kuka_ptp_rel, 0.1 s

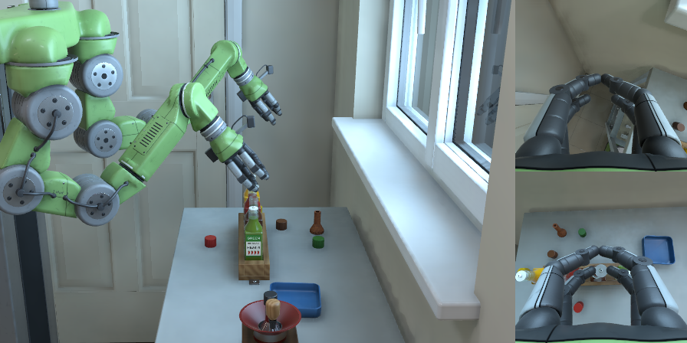R joints -35 -29 85 79 21 -122 156, 506 -13 209, 65 1 -76, 2 -100 0, 0, tips 19 -10 144, 18 4 143, -18 16 146, -18 -16 146. L joints 38 -2 78 57 50 -120 120, 549 509 239, 56 24 -79, 39 -92 0, 0, tips 18 6 145, 18 -7 145, -18 -24 147, -18 24 147. Torso joints 619. Base. Camera 504 -1448 719, 0 95 -32, 100 0 1

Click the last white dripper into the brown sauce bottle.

R: PTP_REL {A1 -0.28, A2 -0.81, A3 -0.79, A4 1.08, A5 -0.69, A6 1.12, A7 -0.24}
